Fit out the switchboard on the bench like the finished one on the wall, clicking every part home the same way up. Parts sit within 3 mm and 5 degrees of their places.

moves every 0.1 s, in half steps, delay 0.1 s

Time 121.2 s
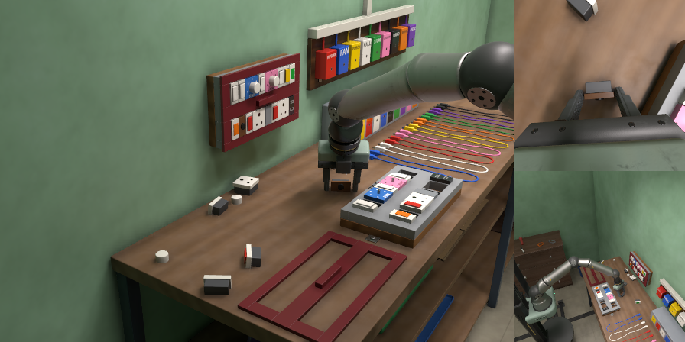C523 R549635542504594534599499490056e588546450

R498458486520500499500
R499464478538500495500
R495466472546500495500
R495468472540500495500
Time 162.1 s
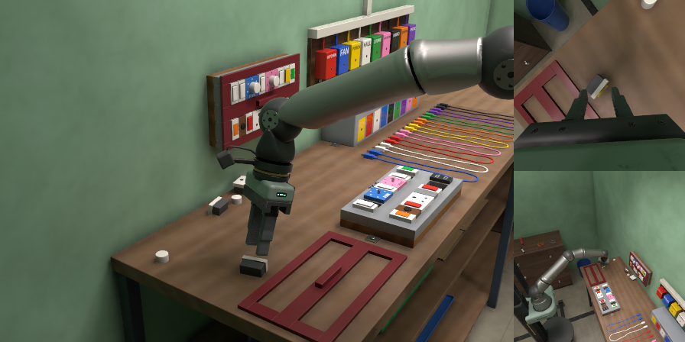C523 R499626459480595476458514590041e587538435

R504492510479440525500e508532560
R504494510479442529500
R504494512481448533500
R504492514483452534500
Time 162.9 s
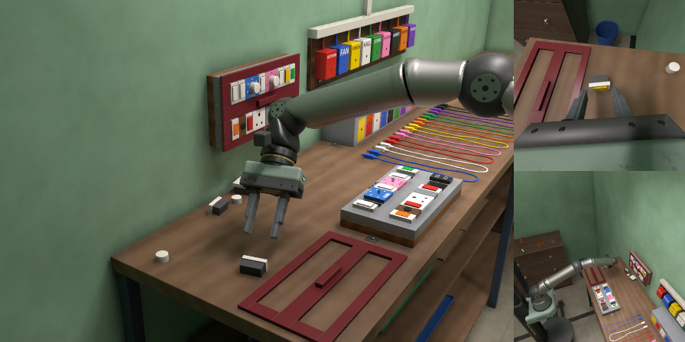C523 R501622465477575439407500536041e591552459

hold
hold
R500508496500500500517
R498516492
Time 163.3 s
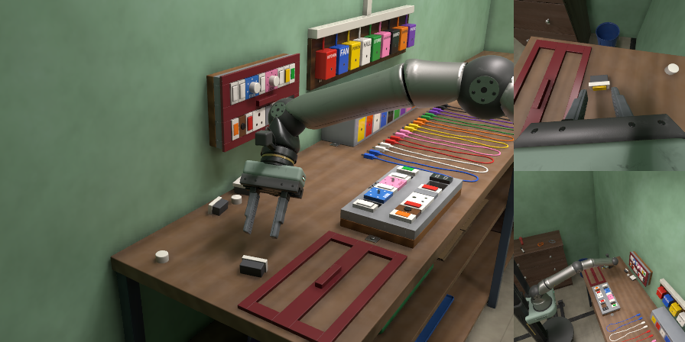C523 R501622465476575438406499535042e591553460

R496520488500500498500
R494524488
R494530486
R494532486500498500500
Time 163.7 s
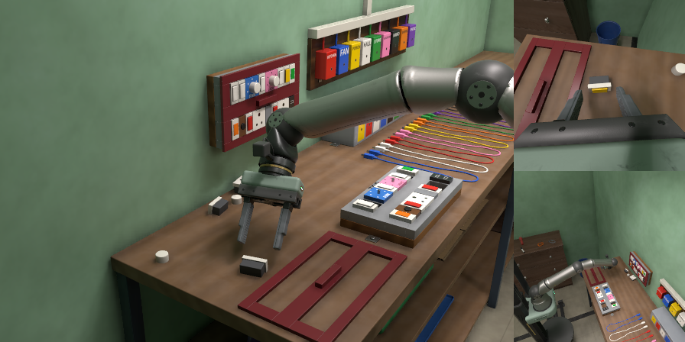C523 R500627462477575438406500535058e590555459

R494528486
R496524488
R498516492
R498508496
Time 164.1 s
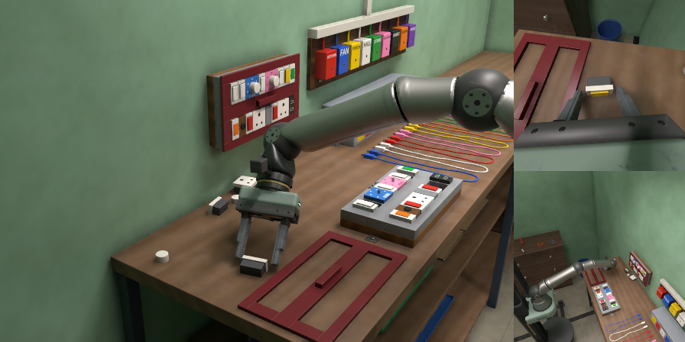C523 R499633459478575438406500534058e589558459

R498504498
hold
hold
hold
R500500500500500500460
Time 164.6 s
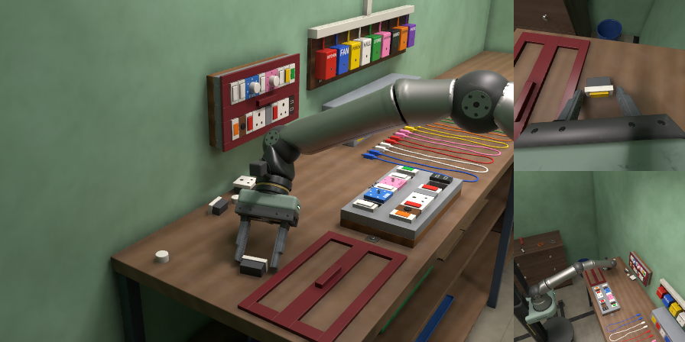C523 R499634459478575438406500534058e588559458

R500500500500500500460
R500500500500500500460
R500500500500500500490
R502488504500500498490
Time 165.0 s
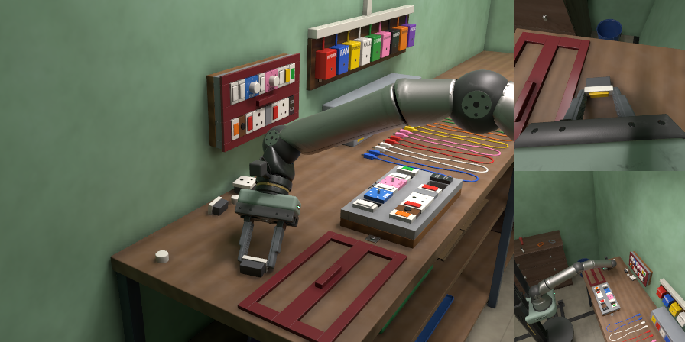C523 R499634459478575438406500534045e588559458

R506466510502500498490
R521452529508500496500
R549452551516502488500
R568460568527504481500
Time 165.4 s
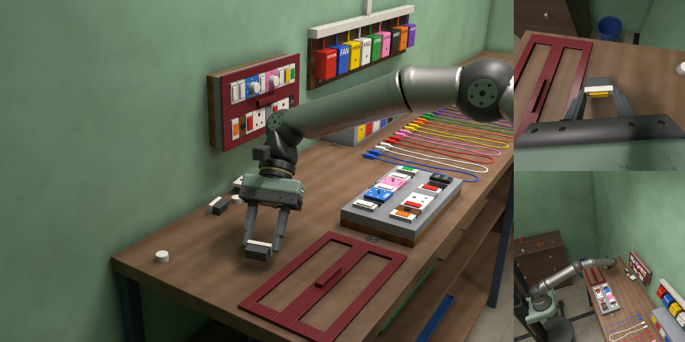C523 R502626464480578441406501534045e590554458

R578468574533504479500
R584474576535504477500e523436477
R586478580535504477500e519444473
R586480580537504477500
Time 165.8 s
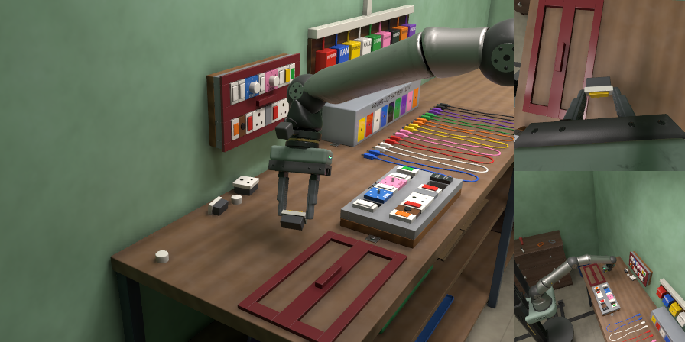C523 R520619480491592463408507539045e596539456

R586482580537506477500
R588484581539506477500
R588486579539506477500
R586488578539506479500
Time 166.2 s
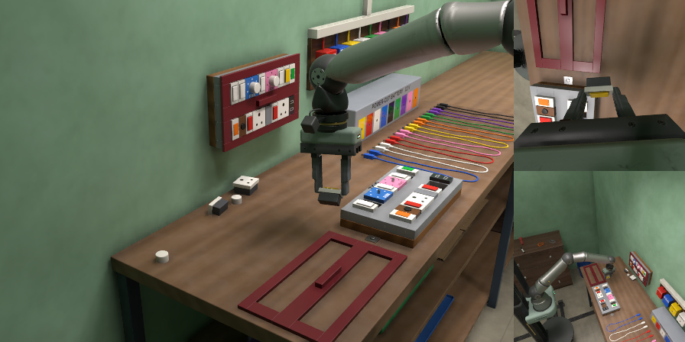C523 R539615498507599490412510546045e601528450

R586490580539506479500
R586492580539504479500
R586492580541504479500e497488470
R588494579541506481500e491494470
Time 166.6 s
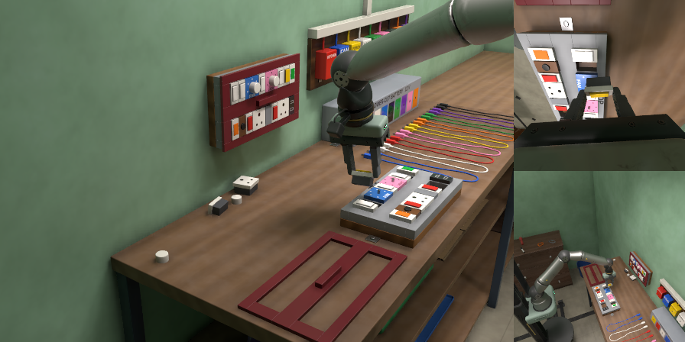C523 R558613516522596518415509552045e603522445

R586496578541506481500
R584500578541504481500
R578506572538504483500
R560514556530502487500
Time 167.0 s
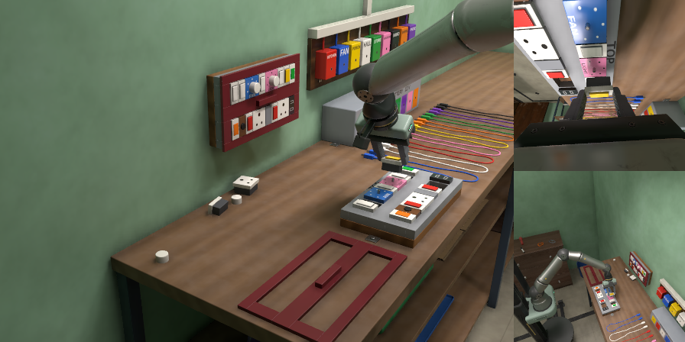C523 R578612533535582544419504558045e601522440

R537528535518500493500
R518528517510500496500
R506514506
hold
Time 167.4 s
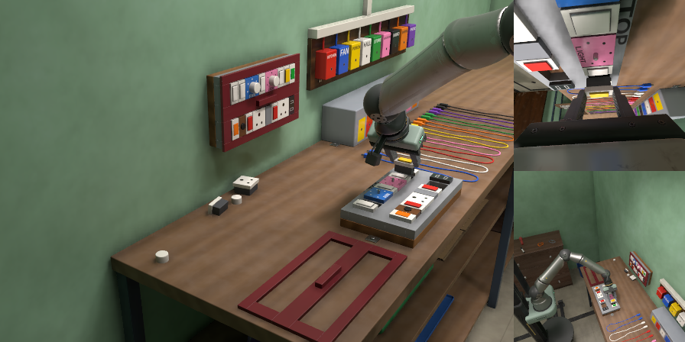C523 R585617540540574554419501559045e596527439

hold
hold
R498508500502500500500
R498518502
R498522502
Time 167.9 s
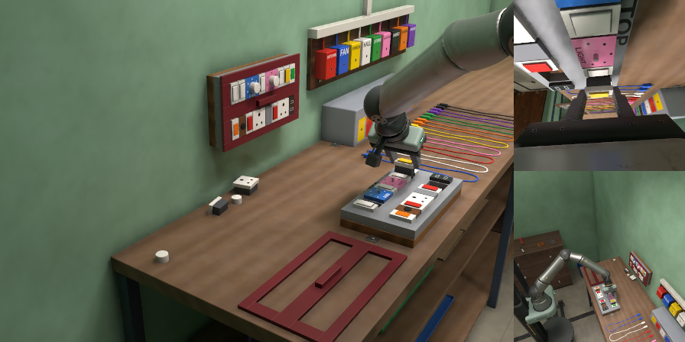C523 R585618540540574554419500559045e596527439

R500520502
R500514500
hold
R500506500500502500500
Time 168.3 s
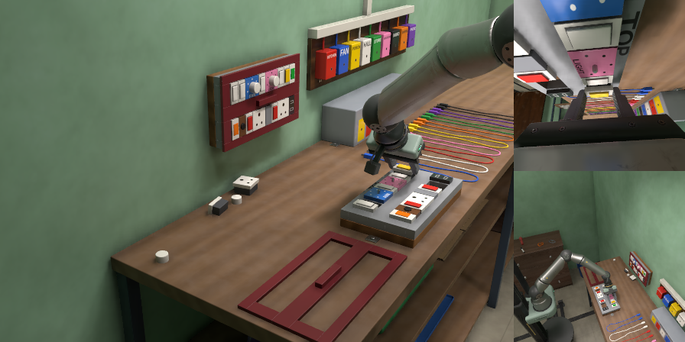C523 R585621541540573555419500559045e594530440

hold
hold
R500516500
R500526500
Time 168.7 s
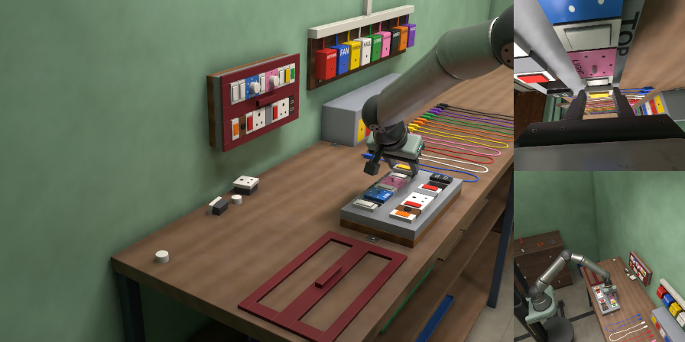C523 R585621541540573555419500559045e594530439

R500532500
R500532500
R500536500
hold
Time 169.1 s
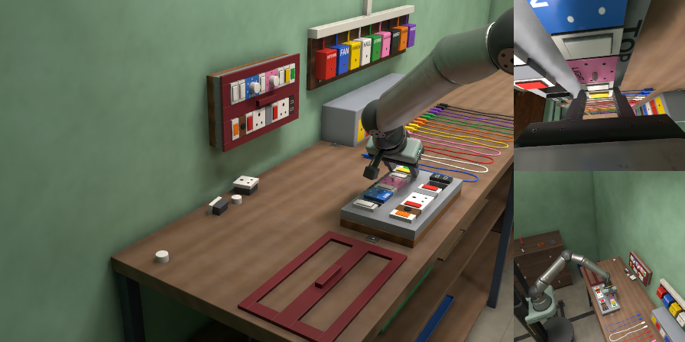C523 R585623541541572556420499559045e593532439

R500514500
R500498500e504494498
R500496500
R500494500
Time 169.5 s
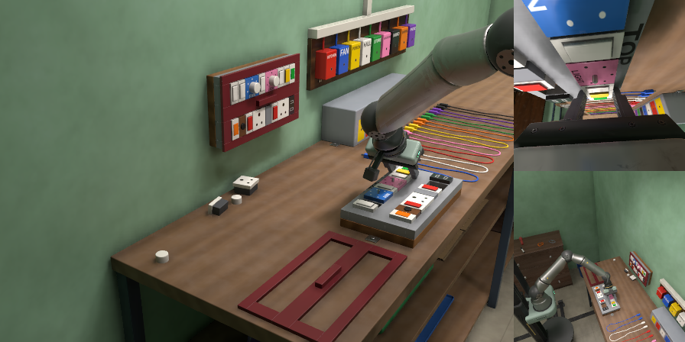C523 R585624541541573555420500559045e592532439

hold
hold
R500496500500500500510
R500498500
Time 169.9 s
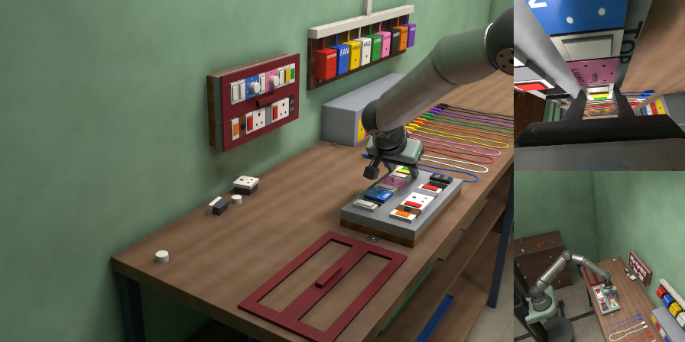C523 R585624541540574554420500559045e593531440

hold
R498496496
R492478490
R482460483502502506500
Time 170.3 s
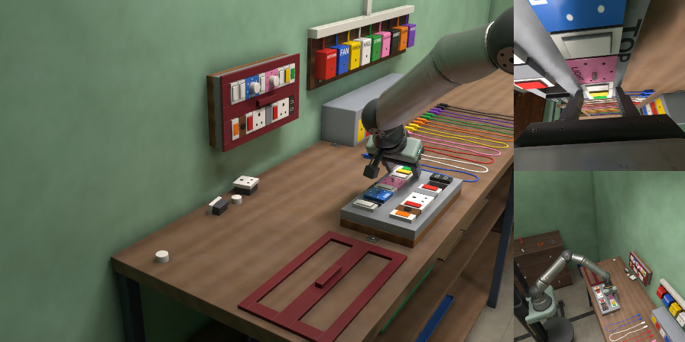C523 R585623541540574554420500559055e593531439

R453462477505514526500
R423474472509526550500
R403486473508534564500
R397494475504538568500
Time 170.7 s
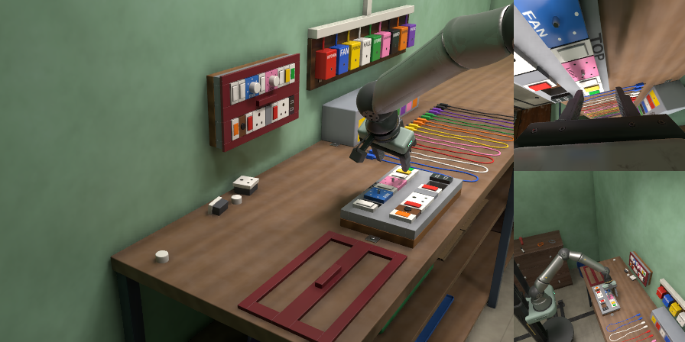C523 R574616536530579554428482567055e596525435

R393504477500540570500
R391508477498542570500
R389510477494542568500
R387512477490540568500
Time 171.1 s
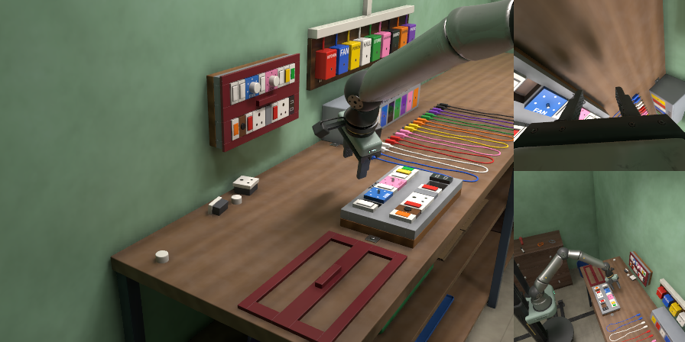C523 R551616530501587550471453583055e597524435

R389512477486538564500e488518508
R389512477482536560500
R385514477480534555500
R387512479480530553500
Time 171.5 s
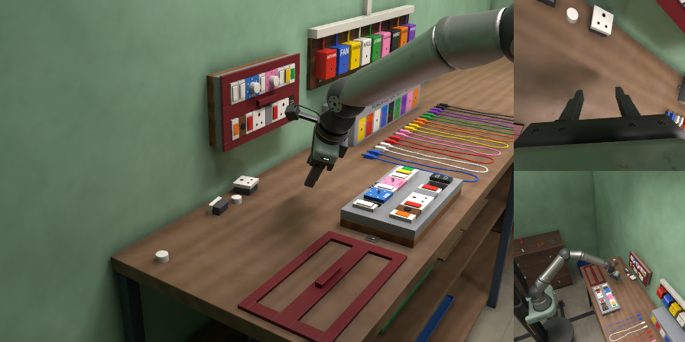C523 R525618525473585545520460589055e594528437

R387512477481526547500
R389512477481524541500
R391512477483518534500
R399510479487512524500
